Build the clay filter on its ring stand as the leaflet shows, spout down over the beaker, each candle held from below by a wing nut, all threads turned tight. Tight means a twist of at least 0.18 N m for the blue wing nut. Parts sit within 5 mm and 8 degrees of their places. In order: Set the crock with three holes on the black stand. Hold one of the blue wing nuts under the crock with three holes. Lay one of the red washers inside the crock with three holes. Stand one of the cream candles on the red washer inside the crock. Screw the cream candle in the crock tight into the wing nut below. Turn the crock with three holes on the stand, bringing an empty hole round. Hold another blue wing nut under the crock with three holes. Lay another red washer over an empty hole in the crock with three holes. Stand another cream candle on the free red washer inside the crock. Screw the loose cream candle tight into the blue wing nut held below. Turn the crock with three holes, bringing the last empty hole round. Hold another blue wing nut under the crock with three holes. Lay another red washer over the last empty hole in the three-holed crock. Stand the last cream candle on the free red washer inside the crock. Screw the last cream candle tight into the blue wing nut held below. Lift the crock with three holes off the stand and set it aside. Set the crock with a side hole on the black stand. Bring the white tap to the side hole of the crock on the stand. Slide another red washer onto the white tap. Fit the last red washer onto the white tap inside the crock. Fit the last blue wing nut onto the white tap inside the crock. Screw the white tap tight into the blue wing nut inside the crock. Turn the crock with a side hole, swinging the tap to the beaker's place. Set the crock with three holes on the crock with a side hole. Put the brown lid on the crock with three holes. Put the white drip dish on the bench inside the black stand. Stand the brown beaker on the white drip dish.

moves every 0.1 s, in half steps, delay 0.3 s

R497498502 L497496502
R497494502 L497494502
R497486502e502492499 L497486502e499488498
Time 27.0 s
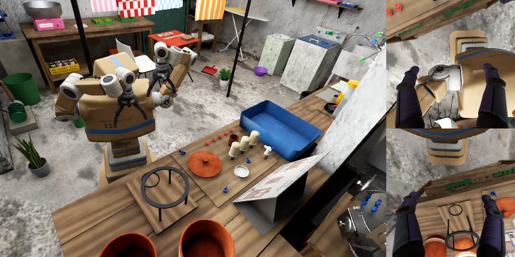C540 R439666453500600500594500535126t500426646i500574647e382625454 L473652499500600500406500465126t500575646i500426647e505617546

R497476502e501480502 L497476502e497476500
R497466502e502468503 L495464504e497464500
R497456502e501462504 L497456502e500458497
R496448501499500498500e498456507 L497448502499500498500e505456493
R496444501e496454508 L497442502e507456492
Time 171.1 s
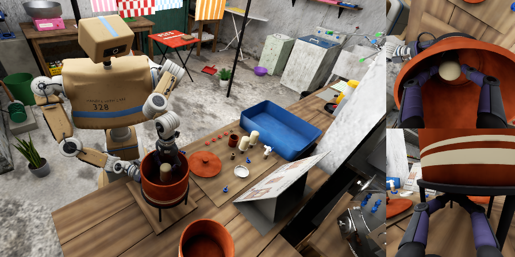C540 R486700388589482459459502409000t500493645i500507646e373689423 L491671386500600501591501459042t500528646i500470646e489596445

L497496505499478498500t500502500i500498500
L498498504500432500500t500503500i500497500
L498498504500398500500
L498498504501386502500t500502500
L498498504500412500500t500497499i500505499e492514491
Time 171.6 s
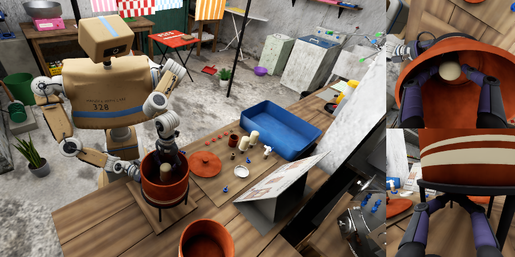C540 R486700388589482459459502409000t500493645i500507646e373689423 L490671386500600499595500470046t500530646i500468647e490596445

L498500504500454500500t500489498i500516497
L498498504500510500500t500480494i500529491
L498498504500568500500t500480494i500530490
L498498504500602500500t500488497i500520495
L498498504499612498500t500491498i500515497e500494503
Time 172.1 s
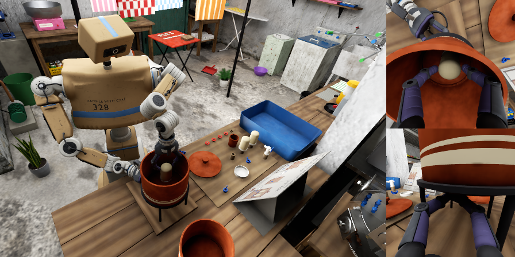C540 R486700388590482459459502409000t500493645i500507646e373689423 L490671386500600499594500534042t500528645i500470646e489598444

L498498504499592498500t500495499i500508499
L498498504500546500500t500499500i500501500
L498498504500490500500t500502500i500498500
L497498503500432500500t500502500i500498500
L498498504500398500500
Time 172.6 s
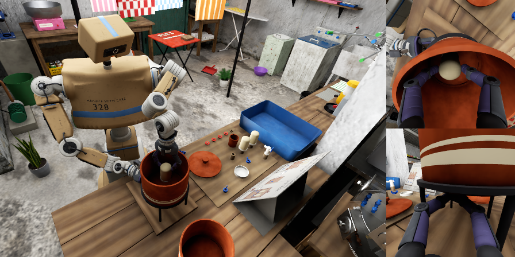C540 R486700388589482459459502409000t500493645i500507646e373689423 L491671386500600499592500460042t500528646i500470646e490595446

L498498504500388500500e493518488
L498498504500410500500t500496499i500507499
L498498504500454500500t500488497i500518496
R498496501 L498498504500512500500t500481494i500529491
L498498504500568500500t500482495i500528491
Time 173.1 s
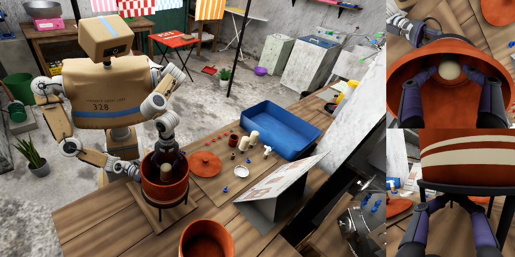C540 R486700388590482459459502409000t500493645i500507646e373689423 L491671386500600499594500534046t500530646i500467646e489599444

L499498506500602500500t500484496i500524493
L497498505500612500500t500487497i500519495
R497496503 L498498504499590498500t500494499i500510498e498496501
L497498503499546498500t500500499i500501500
L497498503500490500500t500502500i500498500
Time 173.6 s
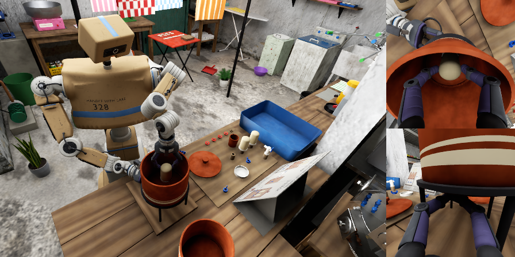C540 R486700388590483459459502409000t500493645i500507646e373689423 L491671386500600500599500488041t500528645i500470646e490596445

L498498504500432500500t500502500i500498500
L498498504500398500500t500501500
L498498504500388500500i500499500e494518490
L498498504500410500500t500497500i500505500
L498498504500454500500t500489498i500518496e496504498
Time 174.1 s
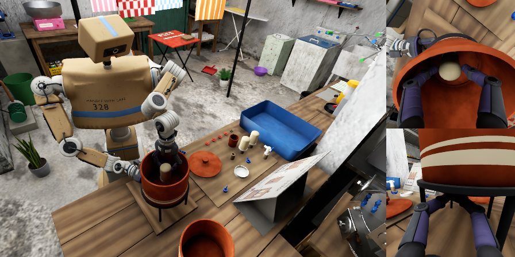C540 R486700388589482459459502409000t500493645i500507646e373689423 L491671386500600499599500489046t500530645i500468646e489598444

L498500504500510500500t500481495i500530491
L499498506500568500500t500481494i500530490
L498498504500602500500t500484496i500524493
L498498504500612500500t500488497i500517496e498496501
L498498504500590500500t500494499i500509499
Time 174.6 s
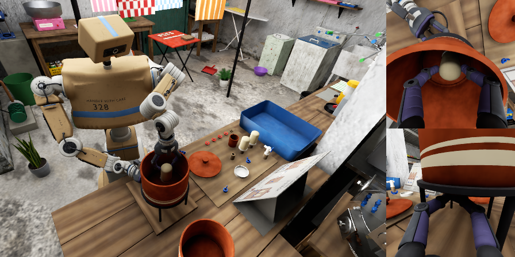C540 R486700388590482459459502409000t500493645i500507646e373689423 L490671386500600500596500527040t500528645i500471646e489597445

L497498503500548500500t500500499i500501500
L497498503500490500500t500502500i500498500
L498498501500432500500t500503500i500497500
L500498503500398500500
L497498505500386500500e495516491
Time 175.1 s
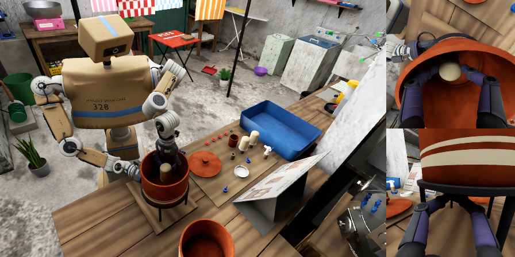C540 R486700388589482459459502409000t500493645i500507646e373689423 L491671386500600500591500460043t500529645i500470647e489596445

L497498505500410500500t500496500i500507499
L498498504500452500500t500488498i500519496
L498498504500510500500t500480494i500531490
L498498504499568498500t500481494i500529490
L498498504499604498500t500485496i500523494
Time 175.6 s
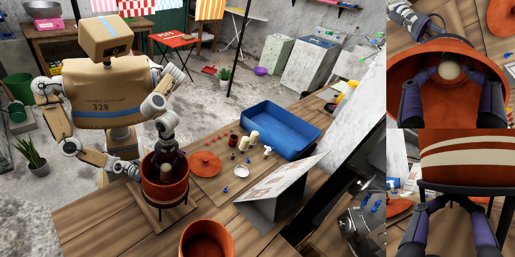C540 R486700388589482459459502409000t500493645i500507646e373689423 L490671386500600500593500537044t500529646i500469646e489599443

R497496503 L498498504500614500500t500489497i500516496e498492504
L498498504500588500500t500492499i500512498
L498498504500546500500t500495499i500509498
L498498504t500496499i500507499
Lt500497499i500505499
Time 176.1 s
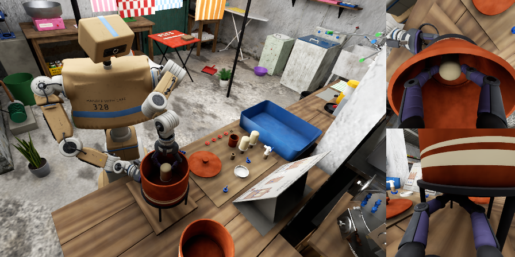C540 R486700388589483459459502409000t500493645i500507646e373689423 L490671386500600500595500470041t500528645i500471646e490595445

Li500504500
Lt500497500i500503500
Lt500498500i500502500
L500498503500502500500t500499500i500501500
L498500501500496500500t500501500i500499500
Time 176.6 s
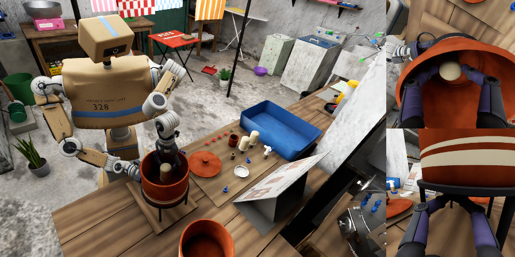C540 R486700388589483459459502409000t500493645i500507646e373689423 L490671386500600500591500459043t500529646i500470647e490595446

L497500503500456500500t500503500i500497500
L497498503500412500500t500503500
L498498504500392500500
L498500504500394500500t500499500i500502500e491516489
L497498505500432500500t500493499i500510498
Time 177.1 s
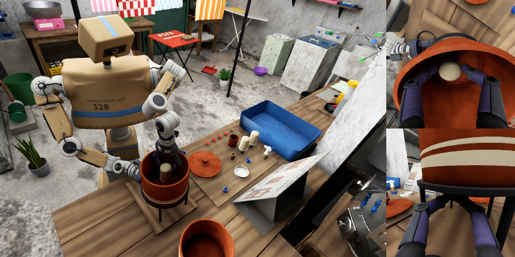C540 R486700388589482459459502409000t500493645i500507646e373689423 L491671386500600500598500479047t500531646i500468647e489597444

L498496504500480500500t500485496i500522494
L498498504500540500500t500479493i500532489
L498498504500588500500t500486496i500523493
L499498506500610500500t500494499i500512498
Rt500526483i500464475 L498498504500606500500t500498500i500505499e498498501
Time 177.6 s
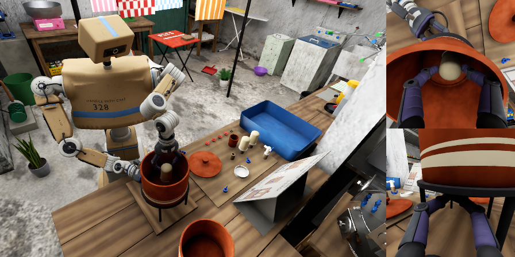C540 R486700388590482459459502409000t500493645i500507646e373689422 L490671386500600500596500527041t500528645i500471646e489598444

L498496504499570498500t500499500i500502500
L497498503499520498500t500500499i500499500
L497498503500458500500t500502499i500497500
L497498503500412500500
L498498504500390500500
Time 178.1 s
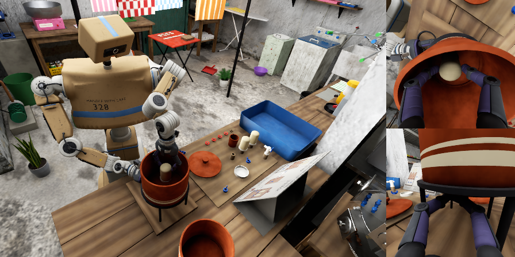C540 R486700388589482459459502409000t500493645i500507646e373689423 L491671386500600500591500459043t500529646i500470646e489596445

L498498504500392500500t500501501e492514491
L498500504500430500500t500495500i500511498
L499498506500480500500t500485497i500525494
L498498504500540500500t500475492i500538486
L498498504500588500500t500481494i500528491
